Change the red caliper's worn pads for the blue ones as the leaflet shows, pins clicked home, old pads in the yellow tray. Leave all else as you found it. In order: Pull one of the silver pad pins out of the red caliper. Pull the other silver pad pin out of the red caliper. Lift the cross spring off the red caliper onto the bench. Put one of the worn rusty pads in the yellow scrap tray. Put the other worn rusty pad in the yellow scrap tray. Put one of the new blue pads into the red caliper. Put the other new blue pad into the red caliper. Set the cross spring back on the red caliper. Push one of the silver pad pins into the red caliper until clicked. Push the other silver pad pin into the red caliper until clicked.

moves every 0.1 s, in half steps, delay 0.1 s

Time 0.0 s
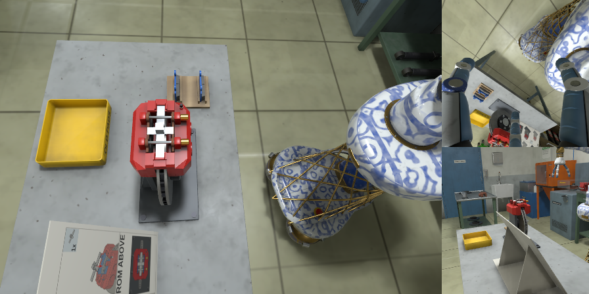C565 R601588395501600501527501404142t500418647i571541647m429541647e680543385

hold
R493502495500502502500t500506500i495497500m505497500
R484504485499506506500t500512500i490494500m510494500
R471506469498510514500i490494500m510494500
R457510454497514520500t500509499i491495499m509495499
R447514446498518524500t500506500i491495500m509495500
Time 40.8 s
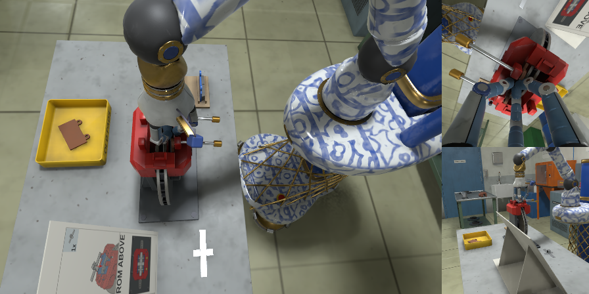C565 R486622310501600500400501494000t500489646i507504643m497504645e555533347

R500456500t500526482
R500444500
R500434500
R498434502
R488440508500496502500
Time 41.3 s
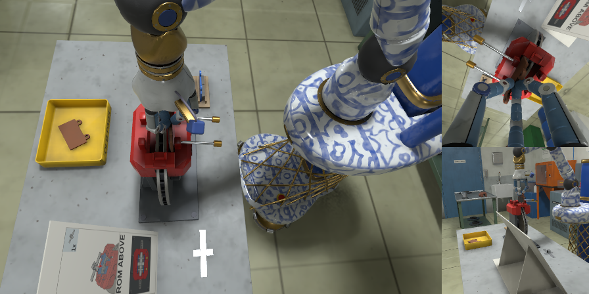C565 R486609310501600500400501494000t500490645i507504643m497504645e558531347

R475450516499494508500
R449468534499488518500
R426486550497482526500
R408496561495476530500
R403500564494476533500
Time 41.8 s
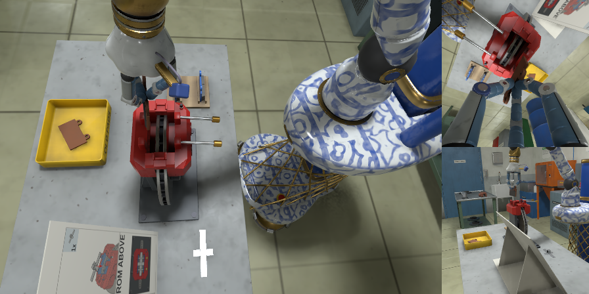C565 R473600317487599497402487484000t500490645i507504643m497504645e558531350

R401502564492476535500
R406506563492476533500e479516549
R415526558490474533500
R426552550488474532500
R442580539486474534500
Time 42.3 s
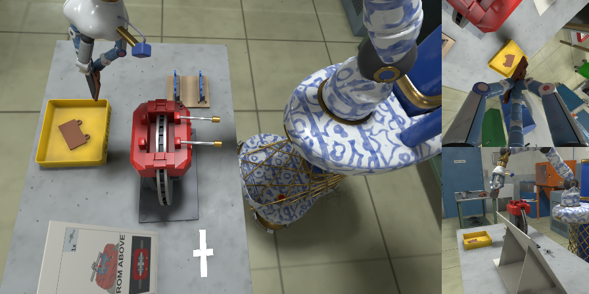C565 R448604333462591483416458466000t500490645i507504643m497504645e552535360

R454600532484476532500
R460608530485480528500
R460610530488482524500
R461610528491488517500
R459610527494494509500
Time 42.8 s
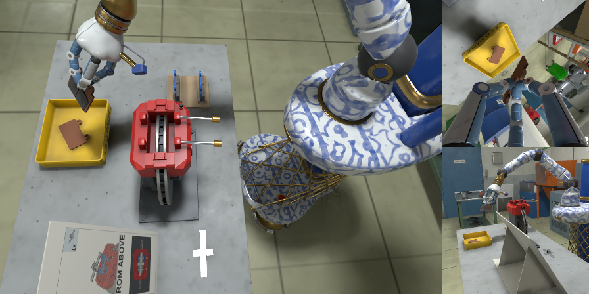C565 R436630341447577464435436459000t500490645i507504643m497504645e544547379

R459608523
R462602522
R471580517
R480554513
R491526505
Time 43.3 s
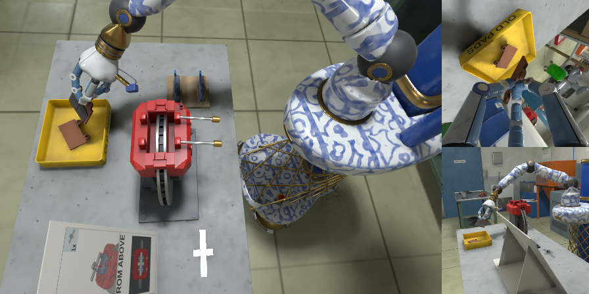C565 R426654346446575462438434459000t500490645i507504643m497504645e532568386

R498508502
hold
hold
R495510495
R486524489
